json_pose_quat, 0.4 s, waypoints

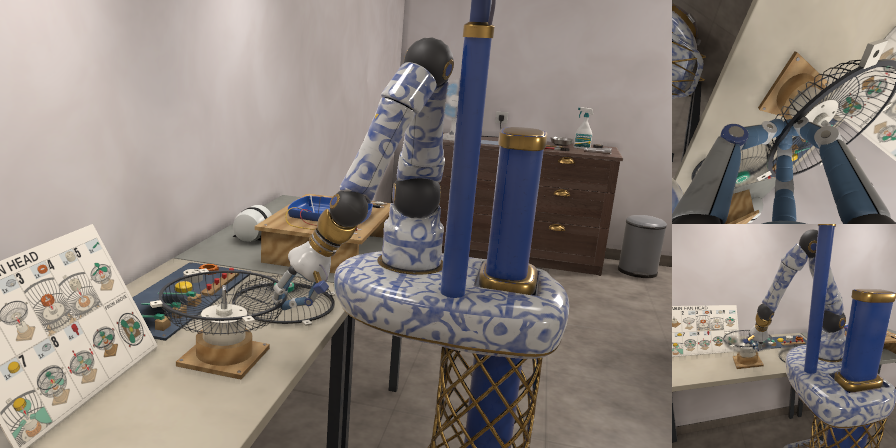R 269 297 136, 52 4 -86, 85 9 52, 0, tips 0 -7 144, 4 3 145, -5 4 145. Base. Camera -200 1497 682, 28 -92 -28, -95 -30 4
{"arm": {"position": [0.269, 0.297, 0.136], "rotation": [0.184, 0.645, 0.715, 0.196], "gripper": 0.000, "thumb": [0.000, -0.007, 0.144], "index": [0.004, 0.003, 0.145], "middle": [-0.005, 0.004, 0.145]}, "base": [0.000, 0.000, 0.000]}

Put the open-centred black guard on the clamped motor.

{"arm": {"thumb": [0.000, -0.009, 0.144], "index": [0.006, 0.003, 0.145], "middle": [-0.006, 0.004, 0.146]}}
